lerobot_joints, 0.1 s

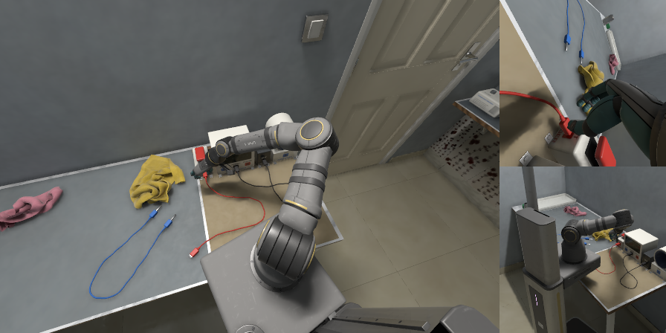R joints 59 69 63 110 133 -22 109, 500 57 77, 32 -5 -95, 13 99 0, 28, tips 13 19 104, 18 60 106, 3 60 105. Torso joints 575. Base. Head -30 54. Camera 3 122 777, 50 -29 -81, -50 -86 0
{"j1.pos": 58.7, "j2.pos": 69.3, "j3.pos": 62.9, "j4.pos": 109.6, "j5.pos": 133.2, "j6.pos": -21.8, "j7.pos": 108.7, "grip.pos": 35, "thumb_x.pos": 12.7, "thumb_y.pos": 19.1, "thumb_z.pos": 104.2, "index_x.pos": 17.6, "index_y.pos": 59.7, "index_z.pos": 105.6, "middle_x.pos": 3.0, "middle_y.pos": 59.6, "middle_z.pos": 105.0, "t1.pos": 574.6, "forward.pos": 0.0, "left.pos": 0.0, "turn_left.pos": 0.0, "pan.pos": -30.3, "tilt.pos": 54.2}

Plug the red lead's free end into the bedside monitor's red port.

{"j1.pos": 62.3, "j2.pos": 74.0, "j3.pos": 68.4, "j4.pos": 111.8, "j5.pos": 133.5, "j6.pos": -32.3, "j7.pos": 97.4, "grip.pos": 34, "thumb_x.pos": 12.6, "thumb_y.pos": 19.3, "thumb_z.pos": 104.2, "index_x.pos": 17.6, "index_y.pos": 59.7, "index_z.pos": 105.6, "middle_x.pos": 3.0, "middle_y.pos": 59.7, "middle_z.pos": 104.9, "t1.pos": 574.6, "forward.pos": 0.1, "left.pos": -0.1, "turn_left.pos": 0.0, "pan.pos": -30.1, "tilt.pos": 54.2}
